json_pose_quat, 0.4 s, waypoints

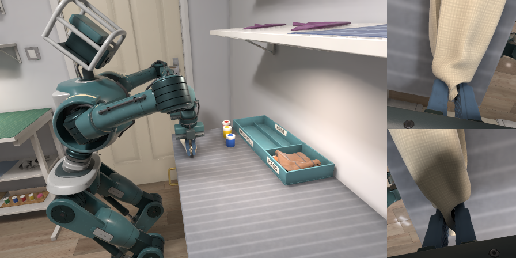R 376 -77 26, 0 1 -100, 100 0 0, 10. L 367 141 27, 0 -1 -100, -100 -1 0, 10. Base. Camera 302 -959 498, 9 92 -39, 99 -13 -7
{"right": {"position": [0.376, -0.077, 0.026], "rotation": [0.005, -0.707, -0.707, -0.005], "gripper": 0.010}, "left": {"position": [0.367, 0.141, 0.027], "rotation": [0.001, 0.709, -0.705, 0.004], "gripper": 0.010}, "base": [0.000, 0.000, 0.000]}

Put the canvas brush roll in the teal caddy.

{"right": {"position": [0.376, -0.076, 0.052], "rotation": [-0.001, -0.707, -0.707, -0.008], "gripper": 0.008}, "left": {"position": [0.368, 0.140, 0.053], "rotation": [-0.002, 0.710, -0.705, 0.010], "gripper": 0.006}}
